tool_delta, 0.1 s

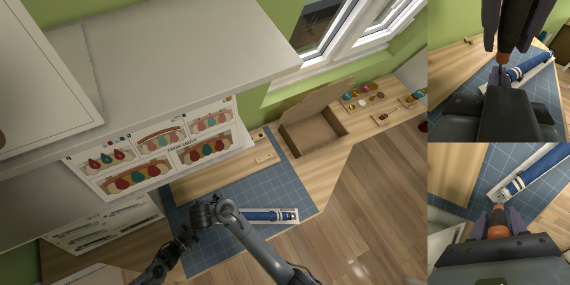R -40 824 -4, 0 100 0, 89 0 -46, 44. L -45 892 -9, 66 20 72, 74 0 -67, 6. Base. Head 0 69. Camera 988, 0 93 36, 100 0 0

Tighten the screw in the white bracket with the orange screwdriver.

R500500500500500460500 L500500500500500500501 E499500
